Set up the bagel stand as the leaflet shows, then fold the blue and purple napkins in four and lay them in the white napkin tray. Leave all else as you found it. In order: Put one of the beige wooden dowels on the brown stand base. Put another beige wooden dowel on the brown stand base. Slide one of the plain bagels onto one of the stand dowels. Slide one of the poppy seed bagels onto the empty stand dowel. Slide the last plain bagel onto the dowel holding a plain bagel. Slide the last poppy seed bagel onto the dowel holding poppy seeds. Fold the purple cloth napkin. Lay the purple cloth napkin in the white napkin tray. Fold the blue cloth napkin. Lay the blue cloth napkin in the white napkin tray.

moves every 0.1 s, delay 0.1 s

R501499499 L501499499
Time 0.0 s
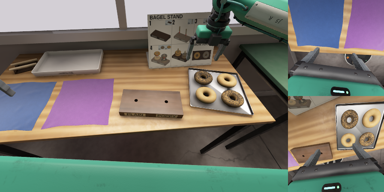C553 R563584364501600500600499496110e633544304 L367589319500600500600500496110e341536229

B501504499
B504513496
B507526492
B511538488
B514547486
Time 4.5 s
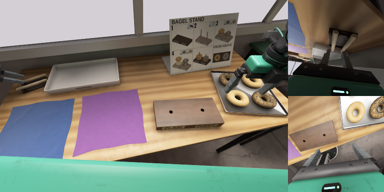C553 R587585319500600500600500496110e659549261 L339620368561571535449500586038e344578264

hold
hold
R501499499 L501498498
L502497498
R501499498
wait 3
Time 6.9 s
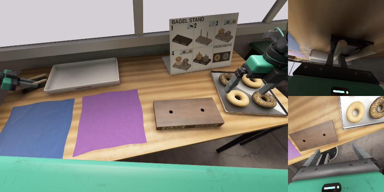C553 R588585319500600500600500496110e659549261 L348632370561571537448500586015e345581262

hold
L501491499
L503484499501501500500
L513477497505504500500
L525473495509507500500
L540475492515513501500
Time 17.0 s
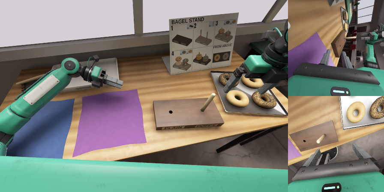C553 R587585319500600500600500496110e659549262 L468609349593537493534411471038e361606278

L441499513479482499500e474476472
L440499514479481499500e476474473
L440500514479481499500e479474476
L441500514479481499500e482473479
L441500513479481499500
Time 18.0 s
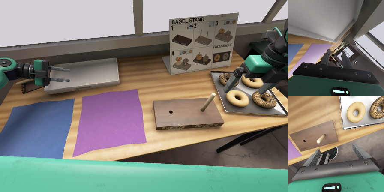C553 R587585319500600500600500496110e659549262 L401609365586543529515427566038e343578257

L441505512480481499500
L441508512480482499500
L441510512479482500500
L441511512478481500500e505504517
L441511511479481500500e506504522
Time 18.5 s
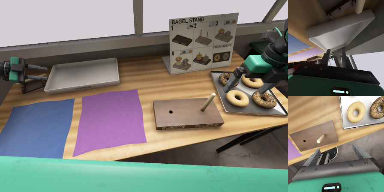C553 R587585319500600500600500496110e659549262 L371612371576554537488456589038e343577259

L442511511479481500500e509505528
L444511511480482500500
L449510510482484500500
L463507507486488501500
L477503505491492501500
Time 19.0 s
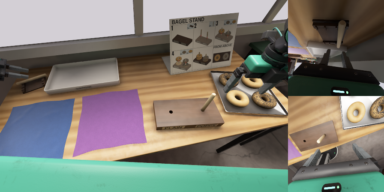C553 R587585319500600500600500496110e659549262 L338619377564567538456492589038e348579275

L490501502495496501500
hold
hold
hold
hold
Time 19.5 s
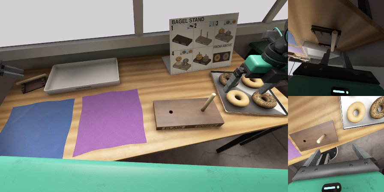C553 R587585319500600500600500496110e659549262 L331620378561571536449500586038e352578282

hold
L502499499
L503498499
L503498499
hold
hold
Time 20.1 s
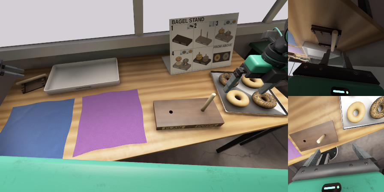C553 R587585319500600500600500496110e659549262 L332620378560571536449500586038e351578281

L502499499
L505501499
L509505499
L514510500
L517515501
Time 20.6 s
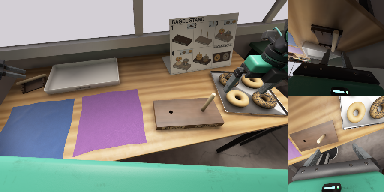C553 R587585319500600500600500496110e659549262 L335622379560571536449500586038e350580279

L516517501
L512516501
L507511501
L504506500
L502503499
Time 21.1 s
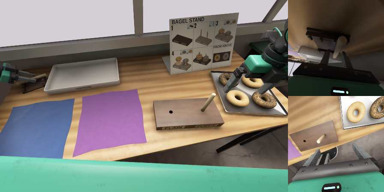C553 R587585319500600500600500496110e659549262 L341631380560571536449500586038e351583278

hold
hold
L501498499500500500462
hold
hold
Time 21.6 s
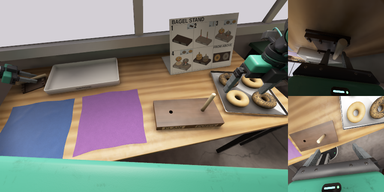C553 R587585319500600500600500496110e659549262 L341631380561571536449500586029e351584278

hold
hold
hold
L501493499
L502485498501500500500
L510477496505503500500
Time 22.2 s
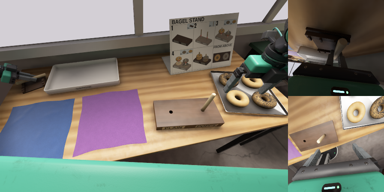C553 R587585319500600500600500496110e659549262 L342629380561571536449500586015e351583277

L521473493509508501500
L536475490514514502500e488488475
L549479486519518503500e487488471
L556481483522520503500
L558482483522522503500
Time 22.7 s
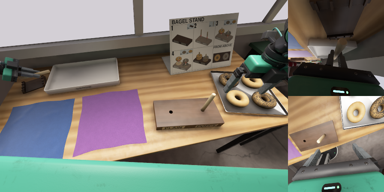C553 R587585319500600500600500496110e659549262 L363617374567563539474471592015e343577262

L558482483522522503500
L558483483523522503500
L558485482523522504500
L558488481523522504500
L559491481523522503500
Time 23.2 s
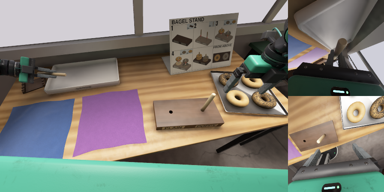C553 R587585319500600500600500496110e659549262 L392610366577554534511437577015e341573255

L560493481523522503500e502508503
L560495481523522503500
L559495481523522504500
L559495481523522504500
L558495481523522504500
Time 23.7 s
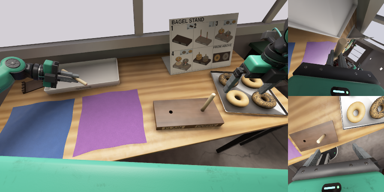C553 R587585319500600500600500496110e659549262 L424607356585548522540414532015e343579257

L558496481523522504500
R500499499 L558496481522521503500e516527525
L558496480522521503500
L557496480523521504500
L557496481522521504500
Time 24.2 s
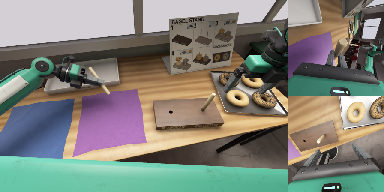C553 R587585319500600500600500496110e659549262 L460605345587549505548418469015e353596272

L557497481522522504500
L557497481523522504500
L557497480523521504500
L556497480522521504500
L556497481522521504500e543507542
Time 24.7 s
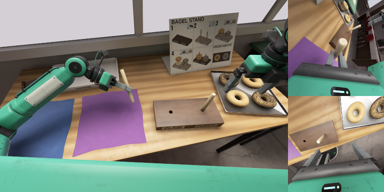C553 R587585319500600500600500496110e659549262 L492604334582556492529446421015e373608294

L555497482522521504500
L555498481523521504500
L555498482523521503500
L553498483521520503500
L544502485518517503500
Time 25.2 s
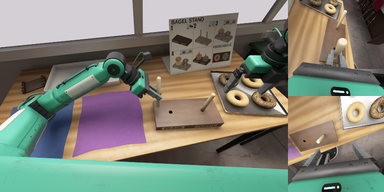C553 R587585319500600500600500496110e658549262 L523604325573567486495486401015e401607316

L533507488514513502500
L518508493508508501500
L506507497503503500500
L500504499501500500500
hold
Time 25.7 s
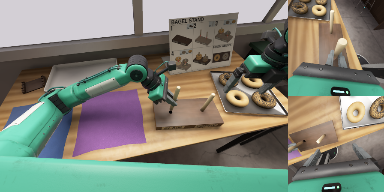C553 R587585319500600500600500496110e658549262 L533608322569571486481499402015e411607320

hold
hold
hold
L497499499
hold
L497500499
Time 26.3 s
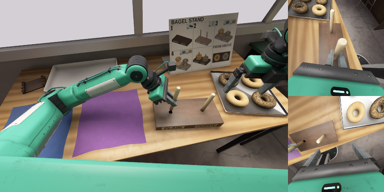C553 R587585319500600500600500496110e658549262 L532608322569571487482499402015e410607320

hold
hold
hold
L500500499
L500502499
L500504499501500499500
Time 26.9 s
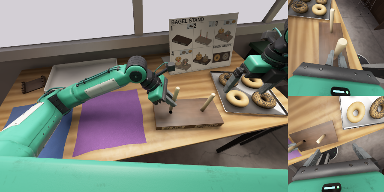C553 R587585319500600500600500496110e658549262 L532608322569571487482499402015e410607320

L500504499
L500504499500500499500
L500505499
L500505499
L499504499
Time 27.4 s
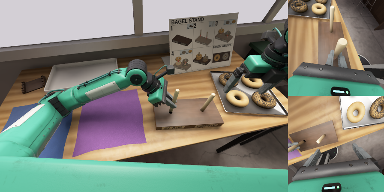C553 R587585319500600500600500496110e658549262 L533612322570570487482500402015e410610318

L499504499
L499505499
L499505499
L499505499
L499505499
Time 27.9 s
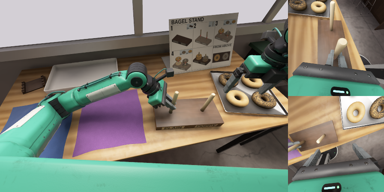C553 R587585319500600500600500496110e658549262 L533615322570570487482500402015e409611317

L499504499
L499504499
L499505499
L499505499
L499504499
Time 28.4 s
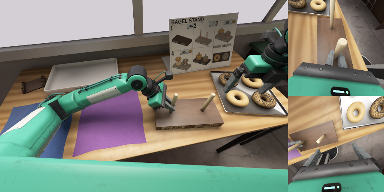C553 R587585319500600500600500496110e658549262 L533618322570570487482500402015e409612316

L499505499
L499505499
L499505499
L499504499
L499499499
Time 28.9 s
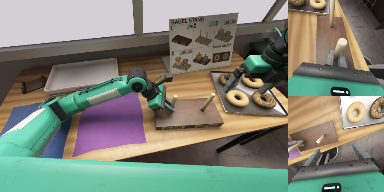C553 R587585319500600500600500496110e658549262 L533620322571570487482500402015e408614315

hold
hold
hold
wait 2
R500500500500501500500 L499499499500500500523
R505504503498504501500
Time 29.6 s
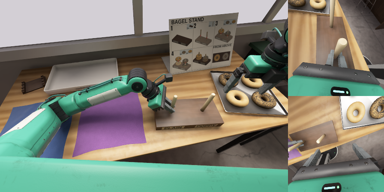C553 R587585319500600500600500496110e658549262 L533620322570570487482500402016e408613315

R511511507495508503500
R521521514491515505500
R529528521488521506500 L498498500
R534533525487524507500 L492494501
R535535527486525507500 L483489502
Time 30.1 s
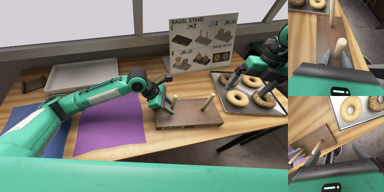C553 R596594326491599487596505473110e659553261 L532620322570570487482500402038e408613315

R535534527485525508500 L472484503500500501500
R535534527486526508500 L462480504501500503500
R534533526487525507500 L453480503501499507500
R531530524488523506500e493507521 L446481502501498510500
R523522519491517505500 L441483502501498512500
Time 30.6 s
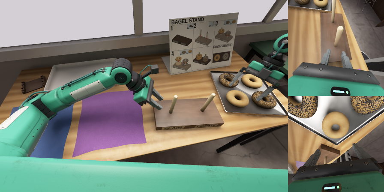C553 R616614341465589471571505430110e657559266 L515611324566574488483500401038e395606314

R514512513494511503500 L439483501501498514500
R506505505 L438483500501498514500
R501501501 L437483500502498514500
L437483501502498514500
L437483501501498515500
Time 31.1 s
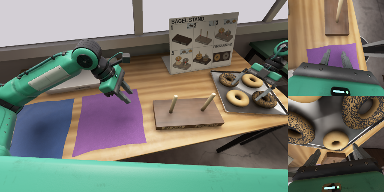C553 R623620347455584469557500418110e655560272 L482601325547588494488499401038e374589307

L437483501501498515500
L438483501501498515500e472471476
L437482501501498515500
L437482500501498514500
L439483500501498514500e477475471
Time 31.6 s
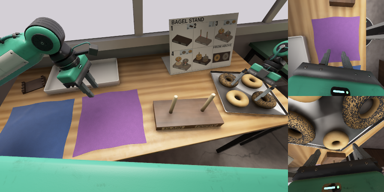C553 R623621347455584469557500418110e655560272 L445592325519598498493499400038e354571290

L444484501502498513500e482473473
L458487501501499510500
L473492500500499507500
L487496500
hold
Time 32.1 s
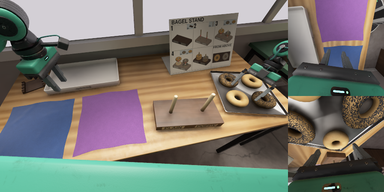C553 R623621347455584469557500418110e655560272 L423585326501600500495500400038e348564281

R500499499500501500500 L499499499
hold
hold
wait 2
L500500499
R499498499
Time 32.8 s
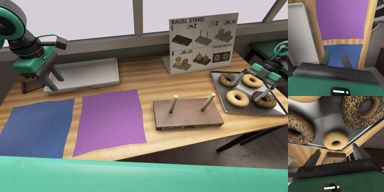C553 R623621347455584469557500418110e655560272 L422585326500600499495499400038e348563280

L500500499
hold
hold
R499504499
R499509498
R498514497
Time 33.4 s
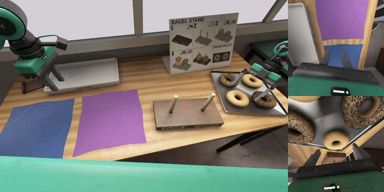C553 R623622347455584469557500418110e655561272 L422585326500600499495499400038e348563280

R497518496
R495517495
R493513495
R494508495
R496504496
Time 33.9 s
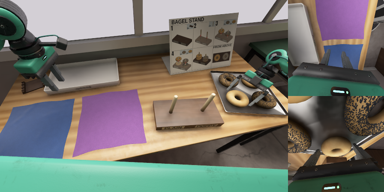C553 R621630346455584469557500418110e655563272 L422585326500600499495499400038e348563280

R498501498
hold
R499499499500499500496
hold
R500499499500500500496
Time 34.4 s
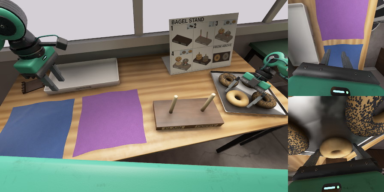C553 R620632345455584469557500418106e655563271 L422585326500600499495499400038e348563280

hold
R500498500500500500496
hold
R499499499
R499499499501500500496
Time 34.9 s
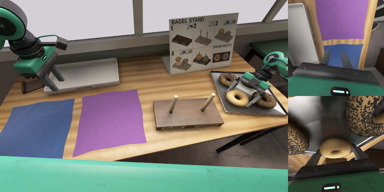C553 R620632345455584469557500418101e655563272 L422585326500600499495499400038e348563280

hold
R500499499500500500500
R500499499500500500496
R499498499
R499492499
R497483499
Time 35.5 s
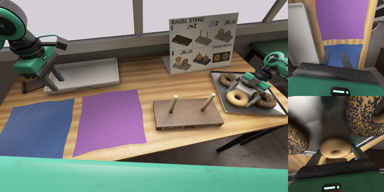C553 R620632345455584469557500418099e655563271 L422585326500600499495499400038e348563280

R490470497500499500500
R482458495499498500500
R474451493499497500500
R467448491500496500500
R463449490500496501500e498486505 Le500501501
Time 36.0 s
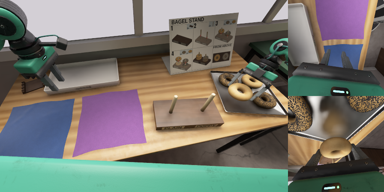C553 R613614343457584468559500420099e656559269 L422585326500600499495499400038e348563280

R461452489500496501500e497486507
R455460488500496500500e495490512
R449470487499496500500e492492518
R444479486499495501500e490492521
R440484485500495501500e488494524 L500500499
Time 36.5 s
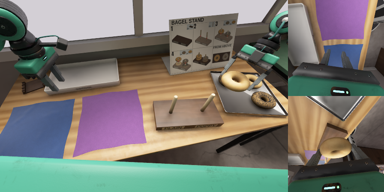C553 R586591336460584464566499425099e653552276 L422586326500600499495499400038e348564280

R439486484500496501500e486495526
R439488485500496501500e483492529
R439493485500496501500e479494533
R439499485500496501500e476497535
R442506485500496501500e473498535
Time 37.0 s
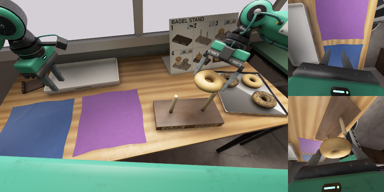C553 R556585329463584461572499431099e646549288 L422585326500600499495499400038e348563280

R447510486499497501500e472499533
R460509490499498501500
R475506493500499501500
R488503496
hold
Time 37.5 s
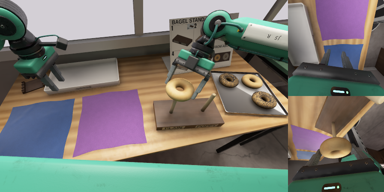C553 R531589322465584458576499435099e634548303 L422585326500600499495499400038e348563280

hold
hold
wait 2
R501500499
hold
hold
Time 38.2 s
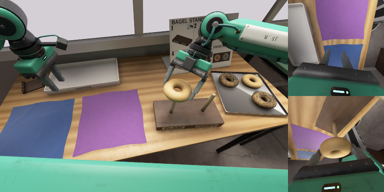C553 R531589322464584458576500435099e634549303 L422585326500600499495499400038e348563280

hold
R501502498
R502507497
R502518497
R502530497
R502539498
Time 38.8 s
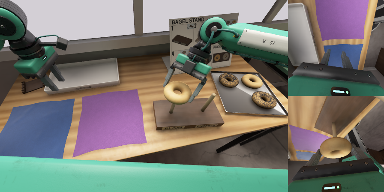C553 R531594322464584458576500435099e634551303 L422585326500600499495499400038e348563280

R501544498e499517502
R501544498
R501540499
R500530499501500500500
R500521499
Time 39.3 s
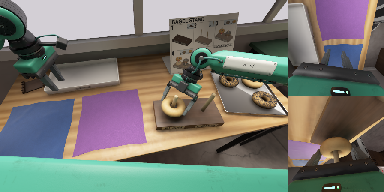C553 R531619321464583458576500435099e634562303 L422585326500600499495499400038e348563280

R501513499
R501506499
hold
R500500499
hold
